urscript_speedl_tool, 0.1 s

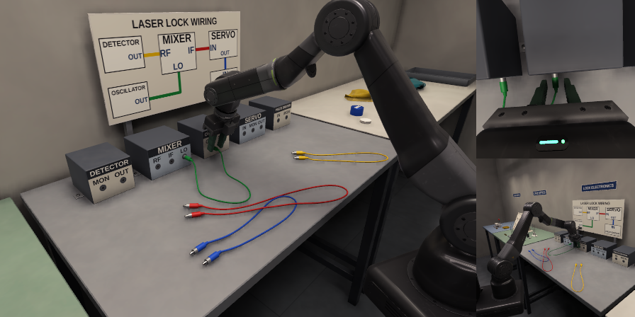R -74 414 933, -25 94 24, 70 0 71, 34. Base. Camera 462, 0 44 90, 100 0 0

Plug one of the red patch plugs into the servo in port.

speedl(in_tool([-0.013, -0.001, -0.103, 0.00, 0.00, 0.00]), a=5)
rq_move(177)
set_base([0.000, 0.000, 0.00])
